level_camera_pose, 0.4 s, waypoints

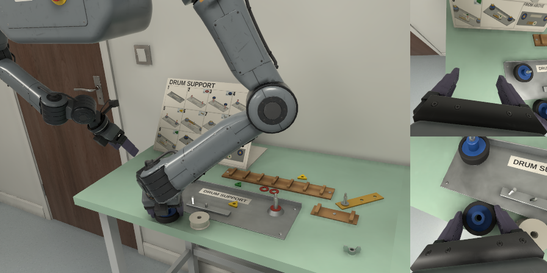R -155 593 868, 0 84 54, 100 0 0, 70. L -306 488 1098, 38 83 41, 74 0 -68, 85. Base. Camera 608, -3 39 92, 100 8 0
R461648467500584554600500500070 L423622525538583541574500432085 B500500500

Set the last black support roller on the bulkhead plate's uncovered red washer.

R472637467509584554598500483064
